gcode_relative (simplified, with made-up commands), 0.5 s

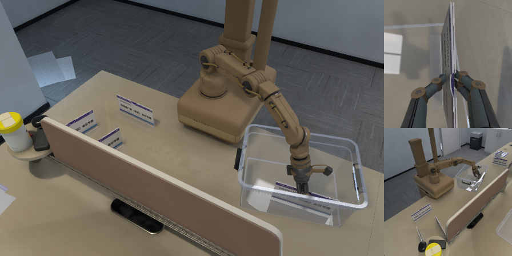R 298 470 74, 17 37 -91, 96 14 24, 3, tips 0 -8 123, 10 10 124, -10 8 124. Camera 955 431 949, -61 -36 -71, -50 87 -1

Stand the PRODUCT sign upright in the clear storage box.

G91 G1 X0.0 Y0.3 Z4.5 A0.0 B0.0 C0.0 S0.3
M100 (thumb) 0.0 22.8 -18.6
M100 (index) 0.0 -21.3 -12.3
M100 (middle) 0.0 -20.6 -13.1
